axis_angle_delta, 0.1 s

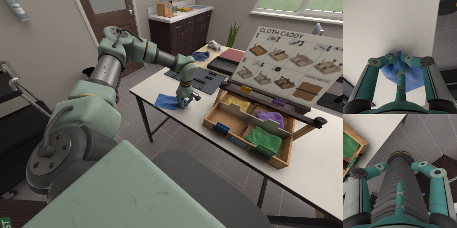R 336 -308 215, 0 0 -100, -97 -26 0, 59, tips 0 -38 147, 32 19 147, -32 19 147. L 511 292 34, 0 0 -100, -95 -32 0, 5, tips 0 11 144, 6 -7 143, -10 0 143. Base. Head 38 50. Camera 86 47 532, 50 40 -77, 62 -79 0

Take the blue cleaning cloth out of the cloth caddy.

right gripper: 5.9; thumb: 0.0 0.1 0.0; index: 0.0 0.0 0.0; middle: 0.0 0.0 0.0
left position: -1.6 -0.6 -0.1; rotation: 0.00 0.01 -1.00 6.0; gripper: 0.3; thumb: 0.0 -1.5 -0.9; index: -1.7 1.4 -1.3; middle: 2.1 0.6 -1.3
base: 0.0 0.0 0.0
